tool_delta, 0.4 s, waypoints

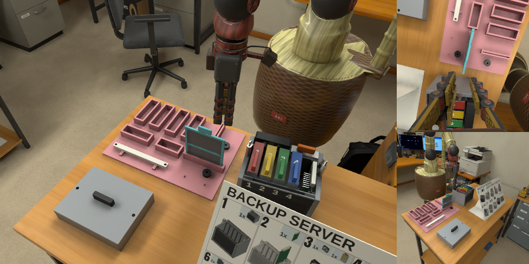R 73 491 534, 1 100 -1, 19 1 98, 26. Camera 737, 1 72 69, 100 -2 0

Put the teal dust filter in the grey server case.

R533516512500501529500
